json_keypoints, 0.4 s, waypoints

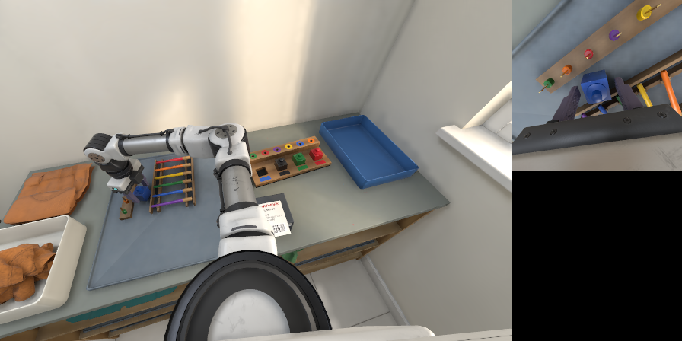R 663 386 859, 1 0 -100, 98 -21 1, 62. Base. Camera 246 -6 1464, 62 -5 -78, -7 -100 0
{"arm": {"points": [661.3, 385.5, 979.4, 623.0, 394.1, 858.8, 703.1, 377.3, 859.9]}, "base": [0.0, 0.0, 0.000]}

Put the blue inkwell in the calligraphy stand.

{"arm": {"points": [661.1, 385.4, 978.4, 638.6, 390.9, 858.0, 687.3, 380.7, 858.8]}}
